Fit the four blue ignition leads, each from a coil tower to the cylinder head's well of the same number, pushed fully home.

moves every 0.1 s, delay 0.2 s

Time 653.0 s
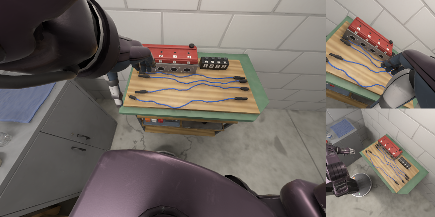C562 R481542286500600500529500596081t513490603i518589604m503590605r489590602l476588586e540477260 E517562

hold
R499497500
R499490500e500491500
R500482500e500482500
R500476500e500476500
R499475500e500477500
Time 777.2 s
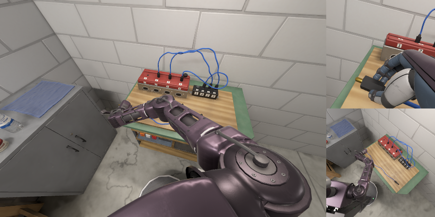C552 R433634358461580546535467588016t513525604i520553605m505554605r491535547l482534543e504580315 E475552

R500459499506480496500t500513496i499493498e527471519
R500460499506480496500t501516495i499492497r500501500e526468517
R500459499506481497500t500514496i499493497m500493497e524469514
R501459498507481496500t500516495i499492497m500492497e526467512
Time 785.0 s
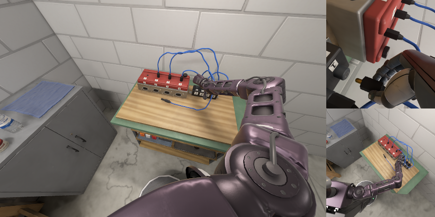C552 R563622406547547575416499554016t513525604i520552606m506553605r491536547l482535542e580560310 E475552

R499506500491500503500
R498507499
R499507498
R499506499t501516495
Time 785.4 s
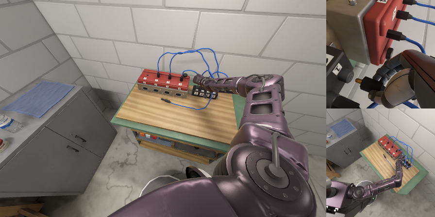C552 R563624406545555570416501554016t513525604i520552606m506553605r491536547l482535542e579558311 E475552

R500505499
R499504499
R499502499
Rt500518494i499491497m499492497
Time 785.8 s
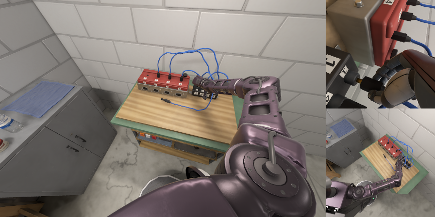C552 R563627406545556570416501554016t514525604i520552606m506553605r491536547l482535542e578561312 E475552

Rt500520493i499490496m499491497
Rt501522492i499489496
hold
hold
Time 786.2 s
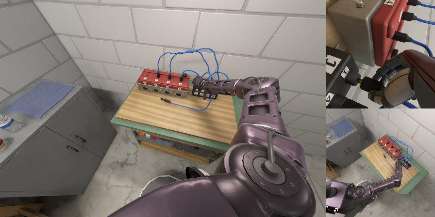C552 R563627406545556570416501554015t513525604i520552605m505553605r491536547l482535542e578561312 E475552

Rt503531486i497485494m499486494
Rt503533484i497484493m499485493
R499501500t503534484i497483493m500484493
R499502500
R500503500
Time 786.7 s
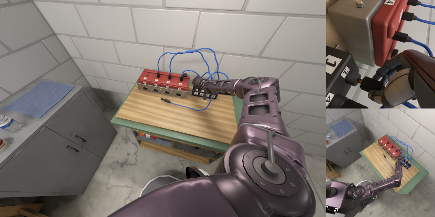C552 R563627406545556570416501554014t513525604i520552605m504552605r491536547l482535542e578561312 E475552

R500505500t503534483m498484492
R501506500
R501508500
R501509500499500500500
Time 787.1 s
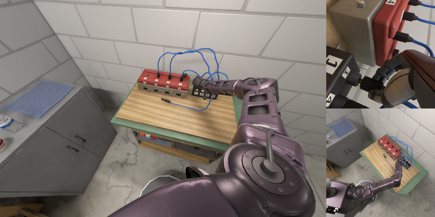C552 R563628406545556570416501554014t513525604i520552605m507552605r491536547l482535542e578562312 E475552

R501511500
R502513501
R502514501
R502513501
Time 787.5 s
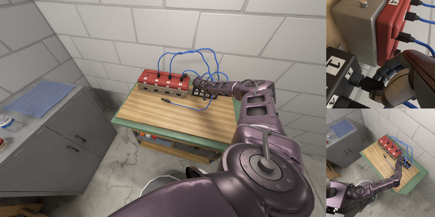C552 R564630407545556570416501554014t512526604i520552605m505553605r491536547l482535542e577565313 E475552

R502514502
hold
hold
hold
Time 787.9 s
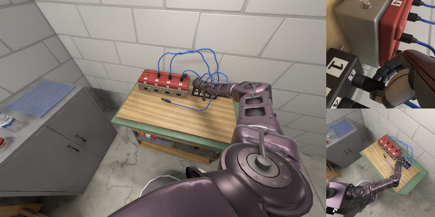C552 R564631408545555570416500554014t511526604i520552605m505553604r491536547l482535542e577567314 E475552

R502511502t506530486i498484494m499485494
R502508501t505528488i498486495m499486495
R501504501t505526489m500487495
R500500501t503520493i499490497m501490496
R500499500t501507498i500496499m500496499
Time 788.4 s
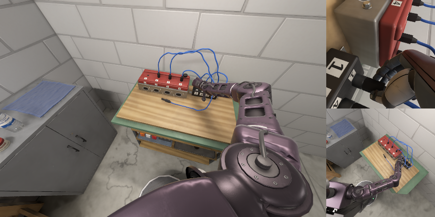C552 R564631407545555570416500554014t511526604i519552605m504553605r491536547l482535542e577566314 E475552

R500498500t499499500i500501500m499501500
R500498499t498497500i500503500m499503500
R499496498t499496500i500505500m500505500
R496494494t500493500i500508500m500508500r500499504l501498502
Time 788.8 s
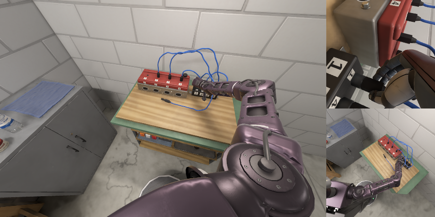C552 R563630406545556569416501554017t512524604i520553606m504554605r491536547l482535542e577563312 E475552

R492492489t501495500i500506500m501506500r500499503l500498504
R490487485m501502500r500498506l500499503
R490484484r500500503l500499505
R491484486t501500500r500500503
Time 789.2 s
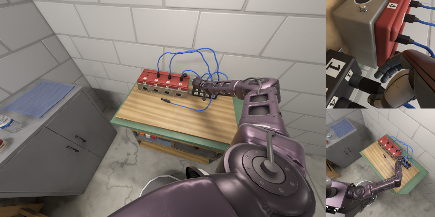C552 R561628403545556569416501554031t512518604i520561606m505562605r492535550l482533545e579559311 E475552

R493487490r500500502
R496492495
Rr500500501l500500501
R499499499r500500501
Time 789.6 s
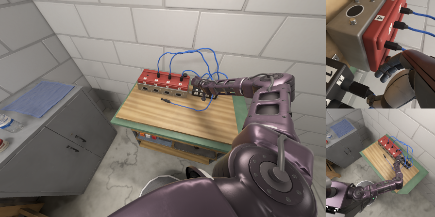C552 R558623399545556569416501554031t512517604i520561606m505561605r492535553l482532549e582555309 E475552

hold
hold
R498499497500501501500r500499501
R498499496500502503500
R496499493499504507500
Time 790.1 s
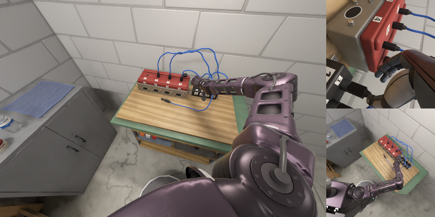C552 R558622398545556569416501554031t513518604i520561606m505561605r492534555l482532550e583555309 E475552

R495498490499506510500
R494498486499508513500
R493498484498509514500
R492499483498510516500
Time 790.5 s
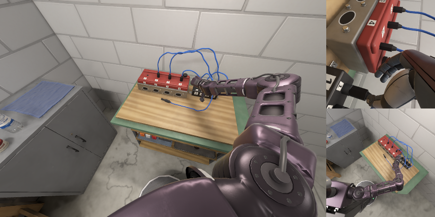C552 R557622395543562566420494559031t513518604i520561606m505561605r492533556l482532550e584555307 E475552

R492498483498510517500
R492499483498510517500
R492499483498510517500
R492500483498510517500
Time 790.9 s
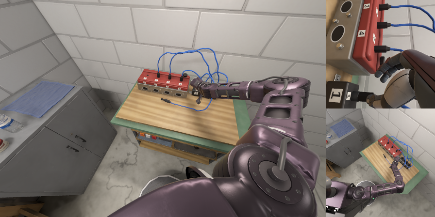C552 R554622389537572558432479570031t513518604i520561606m505561605r492533556l482532550e587555304 E475552

R492501484498510517500
R492502485498510517500
R492504485498510516500
R492506485498510517500
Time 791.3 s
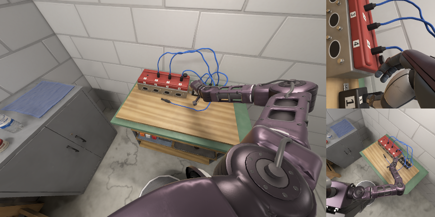C552 R550623381525583551451465580031t513518604i520561606m505561605r492533556l482532550e590556301 E475552

R492509485498510517500
R492509486498510517500
R492509487498510517500
R491509486498510517500
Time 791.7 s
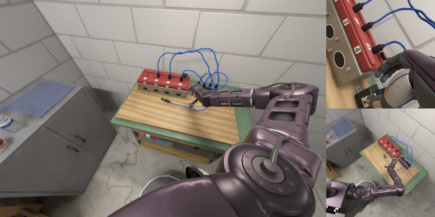C552 R547626376513588546469459586031t513518604i520561606m505561605r492533556l482532550e591557300 E475552

R491510486498510517500
R492510486498510517500
R492510486498510516500
R492510486498511517500
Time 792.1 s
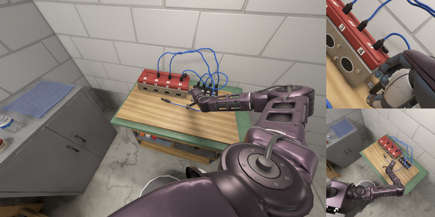C552 R544630371498590543492457590031t513518604i520561606m505561605r492533556l482532550e591559300 E475552

R492510487498511517500
R493511487498510517500e497503503
R493513488498510517500e496506503
R493514489498510517500e496507503
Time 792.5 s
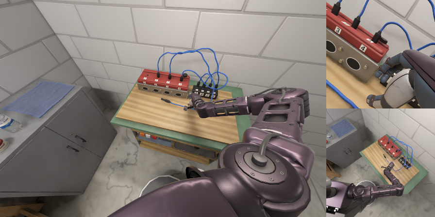C552 R541634366483589541515461591031t513518604i520561606m505561605r492533556l482532550e590562300 E475552

R495515490498510516500
R495513492498508514500
R496510493499507511500
R497507495499505508500
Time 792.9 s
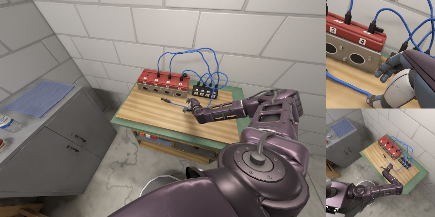C552 R538639362469585542535469588031t513518604i520561606m505561605r492533556l482532550e589564301 E475552

R498505496499503505500
hold
hold
hold
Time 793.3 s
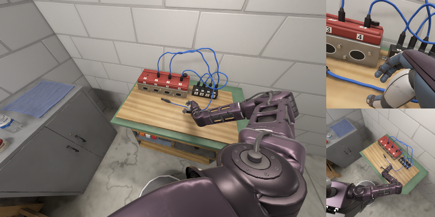C552 R537642360463582543543475586031t513518604i520561606m505561605r492533556l482532550e588566302 E475552

B504502500
B514507500
B528515500
R496501502500500500500 B541521500
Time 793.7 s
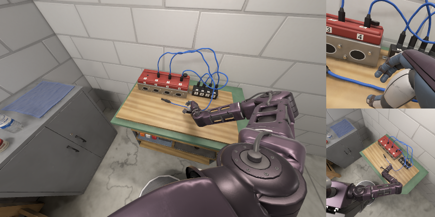C552 R537642360462582543543475586031t513518604i520561606m505561605r492533556l482532550e587567302 E475552

B548525500
B548525499
B542522499
B532517500
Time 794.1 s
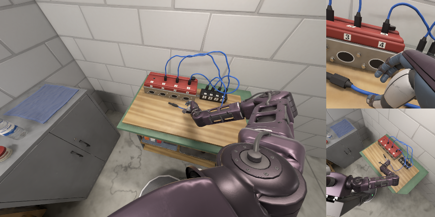C552 R537642360462582543543475586031t513518604i520561606m505561605r492533556l482532550e589567301 E475552

B517509500
hold
hold
hold
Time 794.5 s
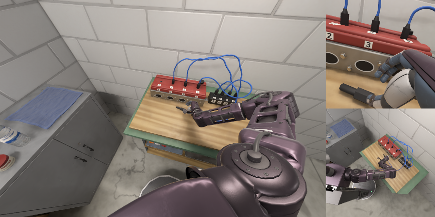C552 R538642359463582543544475586031t513518604i520561606m505561605r492533556l482532550e590566300 E475552

hold
hold
hold
hold
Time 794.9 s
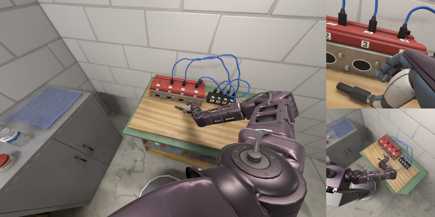C552 R537642360462582543543475586031t513518604i520561606m505561605r492533556l482532550e588567302 E475552

hold
R497502501
R494505503
R491510505
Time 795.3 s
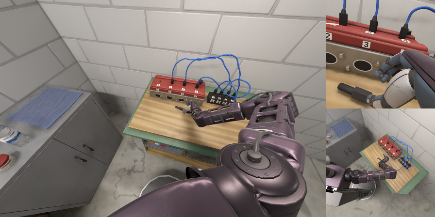C552 R537642360462582543544475586031t513518604i520561606m505561605r492533556l482532550e588567302 E475552

R491514506
R493516504
R496515502
R498511500
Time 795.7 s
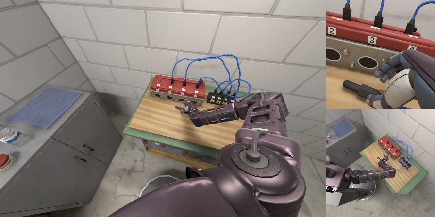C552 R534646362462582543543475586031t513518604i520561606m505561605r492533556l482532550e585569304 E475552

R499507499t500505500i500494500m500496500
R499504499
R500503499i500494500m500495500
Rt499504500i500494500m500495500
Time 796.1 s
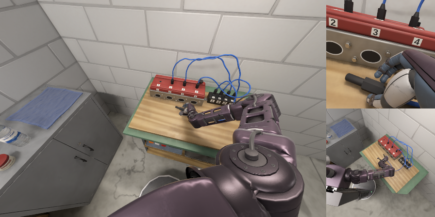C552 R533651362462582543544475586026t513520604i520558606m505559605r492533556l482532550e582573305 E475552

Rt499503500i500494500m500498500
Rt498499500i500494500m500501500
Rt499504499i500497499m500498499
Rt499513496i499494497m500493497r500500498l501501498
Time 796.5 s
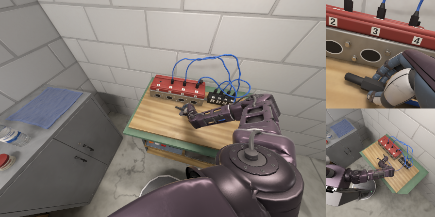C552 R534651363462582543544475586019t514523605i520553606m505555605r492533556l482532550e582573305 E475552

Rt500521493i498490496m500489496
Rt501521493i498489496r500500497
R499499499500500499500t501521493i498488496l501500498
R499497499501499498500r500500498
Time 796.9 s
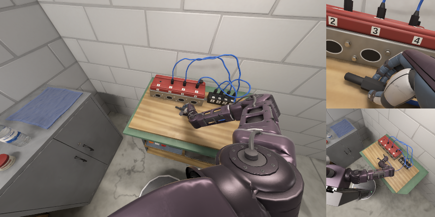C552 R534651363462582543544475586016t514525604i520552605m506554605r492534554l482533548e582573305 E475552

R499492500501498497500t501517494i498490496m499492497r500500498l500500498
R498486501501497495500t500514496i499492497m499493498r500500498l500500498
R497481501501496492500r500500498
R496477502501494488500r500500498l500500498
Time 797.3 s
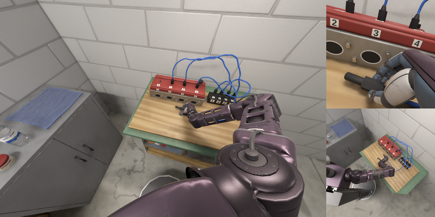C552 R533648363464583543540472587016t514525604i520552605m505554605r492533551l482533546e583572305 E475552

R494475504502492486500r500500498
R493474505502491484500
R493474505503490483500
R492473506503490482500t501517494i498491497r500501499l500501499
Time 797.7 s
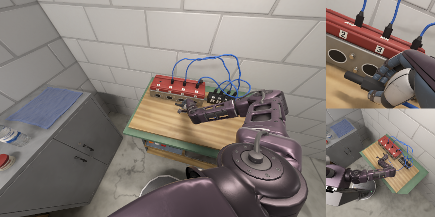C552 R532641364474587542529465589016t514524604i520552605m505554605r492533549l482533544e584568305 E475552

R492473506503490482500t501519493i498490497m500491496
R492474506502490482500t502521492i498489496
R492475506502490482500i498488496m499490496r500501499l500501500
R492476506503490483500t501520493
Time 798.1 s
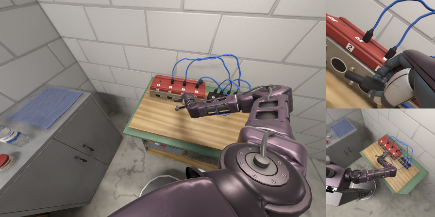C552 R530630366490590543507457590016t514525604i520552605m506554605r492534548l482534543e585564305 E475552

R490477507503490482500
R489479509503490482500e493490508
R488481510502491482500t499520493r499501499
R488482511502491482500
